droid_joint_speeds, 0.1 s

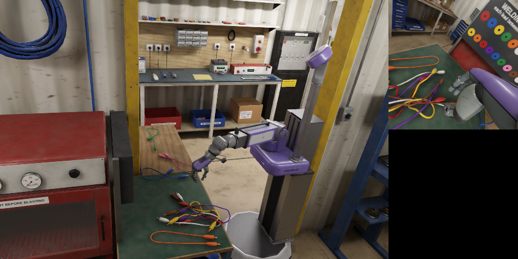R joints -26 98 66 -12 -63 21, 643 273 199, 0 0 -100, 99 14 0, 27, tips 15 27 122, 24 68 123, 7 69 123, -9 31 78, -19 32 71. Torso joints 703. Base. Camera 1098 1494 1157, -28 -85 -45, -96 28 8

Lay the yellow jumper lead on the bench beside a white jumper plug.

[0.03, -0.05, -0.011, 0.06, 0.07, -0.12, 0.71, 0.000, 0.000, 0.000, 0.000, 0.000, 0.000, 0.000, 0.000, 0.000, 0.000, 0.000, 0.000, 0.000, 0.000, 0.000, 0.000, 0.000, 0.000, 0.00]
